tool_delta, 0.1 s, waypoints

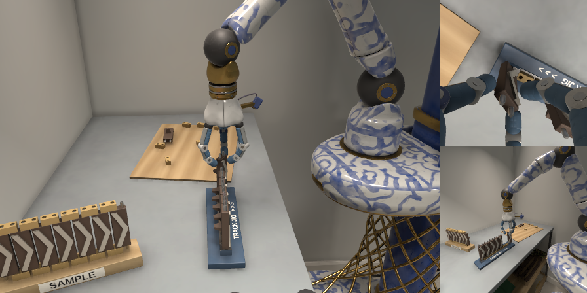R 6 414 808, 2 100 0, 1 0 -100, 33, tips 0 -29 147, 14 8 143, -25 14 147. Base. Camera 1375, 0 43 90, 100 1 0

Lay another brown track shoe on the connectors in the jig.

R500500499499501500507t500500500i509505503m499501500 B500499500
